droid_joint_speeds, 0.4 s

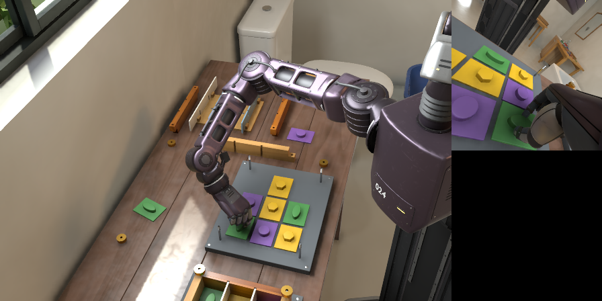R joints 75 75 -104 101 122 -66 -104, 332 -282 45, -1 2 -100, -41 91 2, 8, tips 14 25 104, 13 54 105, 6 37 53, -8 36 47, -18 35 43. Torso joints 691. Base. Camera 684 510 1076, -29 -69 -67, -89 44 -7

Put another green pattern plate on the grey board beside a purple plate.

[-0.04, -0.04, 0.00, -0.06, 0.03, -0.02, -0.09, 1.00, 0.000, 0.000, 0.000, 0.000, 0.000, 0.000, 0.000, 0.000, 0.000, 0.000, 0.000, 0.000, 0.000, 0.000, 0.000, 0.000, 0.000, 0.000, 0.000]
